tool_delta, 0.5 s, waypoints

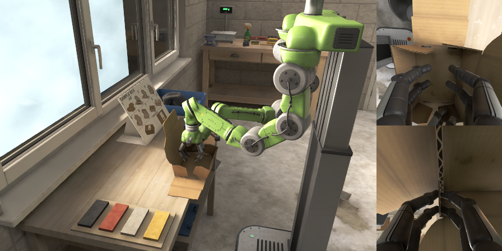R 21 772 1384, -54 83 13, -23 0 -97, 0, tips 19 -5 145, 18 7 146, -18 7 145, -18 -5 146. L 20 742 1214, 1 100 0, -98 0 21, 32, tips 19 25 146, 18 -23 146, -18 -26 147, -18 22 147. Base. Camera 822, 0 43 90, 100 0 0

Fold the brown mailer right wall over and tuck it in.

R508500502500488500500t500531478i500456464m500458465r500543464 L521499474498497433502t500499500i500499500m500500500r500502500 B500500500
